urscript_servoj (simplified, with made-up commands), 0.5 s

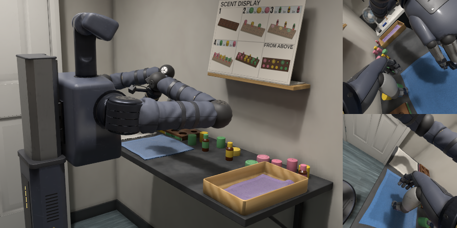R joints 84 12 -76 115 79 -69 18, 347 129 921, 0 0 -100, 9 100 0, 51, tips 15 14 124, 21 80 125, 4 80 126, -13 81 121, -28 83 109. L joints 84 44 -74 96 113 -76 -45, 503 116 922, 0 -1 -100, 9 100 -1, 52, tips 15 -14 125, 21 -80 126, 4 -80 126, -12 -81 122, -28 -83 109. Torso joints 570. Base. Camera -449 -1185 1342, 57 79 -24, 81 -58 1
right: servoj([1.4695, 0.2108, -1.3289, 2.0071, 1.3756, -1.1978, 0.3180])
right: rq_move(118)
right: set_thumb([0.015, 0.014, 0.124])
right: set_index([0.021, 0.080, 0.125])
right: set_middle([0.004, 0.080, 0.126])
right: set_ring([-0.013, 0.081, 0.121])
right: set_little([-0.028, 0.083, 0.109])
left: servoj([1.4698, 0.7678, -1.2892, 1.6678, 1.9738, -1.3194, -0.7867])
left: rq_move(118)
left: set_thumb([0.015, -0.014, 0.125])
left: set_index([0.021, -0.080, 0.126])
left: set_middle([0.004, -0.080, 0.126])
left: set_ring([-0.012, -0.081, 0.122])
left: set_little([-0.028, -0.083, 0.109])
set_torso([0.570])
set_base([0.000, 0.000, 0.0000])

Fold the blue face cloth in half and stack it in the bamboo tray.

right: servoj([1.4683, 0.2147, -1.3285, 2.0110, 1.3751, -1.1971, 0.3182])
right: set_index([0.021, 0.079, 0.125])
right: set_ring([-0.013, 0.080, 0.121])
right: set_little([-0.028, 0.082, 0.109])
left: servoj([1.4751, 0.7630, -1.2918, 1.6684, 1.9693, -1.3229, -0.7792])
left: set_thumb([0.015, -0.013, 0.125])
left: set_index([0.021, -0.081, 0.126])
left: set_middle([0.004, -0.080, 0.125])
set_base([0.000, 0.000, 0.0686])
